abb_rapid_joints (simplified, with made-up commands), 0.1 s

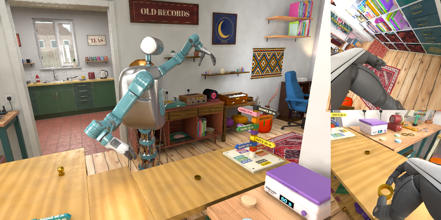R joints -34 10 93 99 86 -93 -23, 46 -563 94, 32 43 -84, 79 -61 0, 15, tips 17 26 106, 18 66 107, 6 45 64. L joints 125 48 -77 101 87 -99 52, 468 229 495, 0 0 -100, -100 0 0, 96, tips 15 12 123, 21 -106 124, 4 -106 125. Torso joints 382. Base. Camera 317 -1387 559, -12 96 -26, 99 11 -3
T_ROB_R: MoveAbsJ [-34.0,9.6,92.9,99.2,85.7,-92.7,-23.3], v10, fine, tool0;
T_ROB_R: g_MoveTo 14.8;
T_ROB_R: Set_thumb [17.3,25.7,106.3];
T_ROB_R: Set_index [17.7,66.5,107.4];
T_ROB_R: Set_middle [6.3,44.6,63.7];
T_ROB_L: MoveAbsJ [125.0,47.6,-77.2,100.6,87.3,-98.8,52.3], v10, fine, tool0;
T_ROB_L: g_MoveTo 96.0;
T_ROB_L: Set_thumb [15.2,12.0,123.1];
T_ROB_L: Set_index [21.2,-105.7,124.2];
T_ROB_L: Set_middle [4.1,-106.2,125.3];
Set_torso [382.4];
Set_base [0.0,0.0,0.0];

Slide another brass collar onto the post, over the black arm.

T_ROB_R: MoveAbsJ [-30.6,11.8,88.6,107.6,82.7,-91.2,-12.8], v400, fine, tool0;
T_ROB_R: g_MoveTo 0.0;
T_ROB_R: Set_thumb [17.3,29.7,104.3];
T_ROB_R: Set_index [18.4,61.2,105.5];
T_ROB_R: Set_middle [6.3,45.2,62.6];
Set_base [0.0,0.1,0.0];
